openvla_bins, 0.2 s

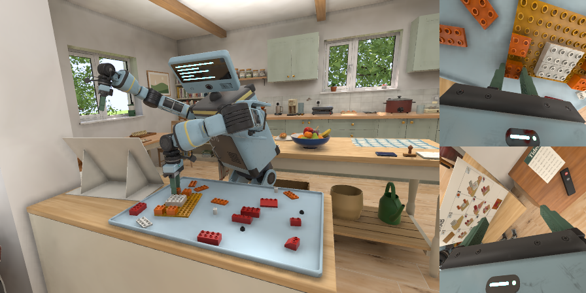R -645 -208 1239, -17 98 8, -50 -16 85, 110. L -188 184 976, 5 98 21, -19 21 -96, 31. Base. Camera 407, -5 -98 -21

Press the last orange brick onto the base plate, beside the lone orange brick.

128 128 128 128 128 128 255 129 132 130 128 128 128 0 128 128 128
